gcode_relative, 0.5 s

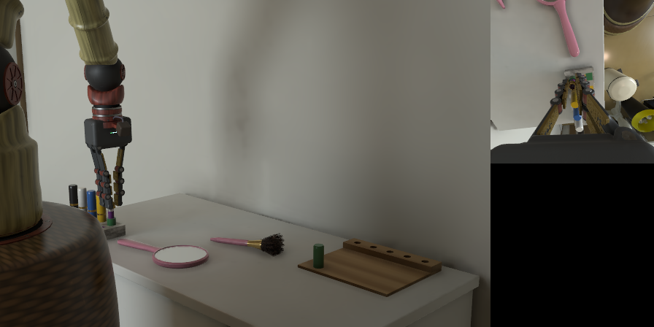R 483 401 90, 1 0 -100, -99 10 -1, 15. Base. Camera -308 -874 477, 67 71 -21, 73 -69 -1

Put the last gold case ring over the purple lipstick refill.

G91 G1 X0.1 Y-0.2 Z-11.3 A0.0 B0.0 C0.0 S8.8
